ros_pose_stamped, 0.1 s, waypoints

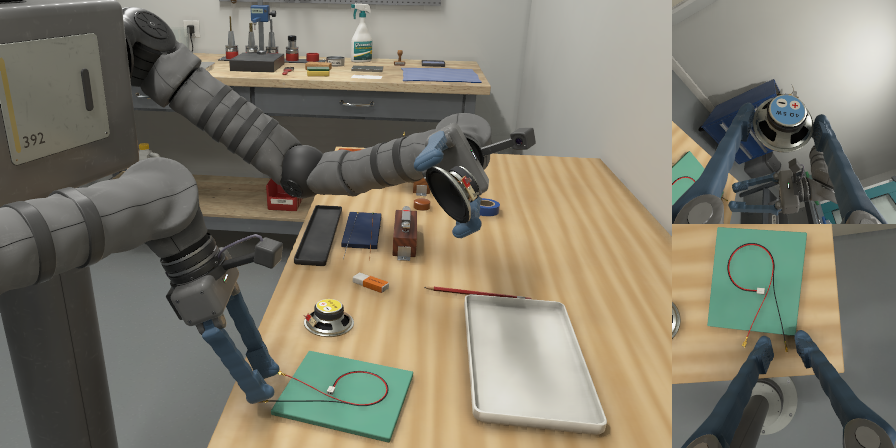R 506 -103 42, 38 16 -91, 40 -92 0, 29. L 679 43 267, 20 -98 4, -55 -8 83, 75. Camera 863 -628 516, -40 83 -39, 90 44 1
right_pose: {position: {x: 0.5060, y: -0.1033, z: 0.0422}, orientation: {x: -0.957, y: -0.198, z: -0.206, w: 0.043}}
right_gripper: {position: 0.0294}
left_pose: {position: {x: 0.6794, y: 0.0432, z: 0.2665}, orientation: {x: 0.679, y: -0.132, z: 0.279, w: 0.666}}
left_gripper: {position: 0.0754}

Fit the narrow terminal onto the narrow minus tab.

right_pose: {position: {x: 0.5158, y: -0.0995, z: 0.0184}, orientation: {x: -0.948, y: -0.224, z: -0.220, w: 0.052}}
right_gripper: {position: 0.0143}
left_pose: {position: {x: 0.6796, y: 0.0428, z: 0.2668}, orientation: {x: 0.680, y: -0.135, z: 0.278, w: 0.665}}
left_gripper: {position: 0.0662}
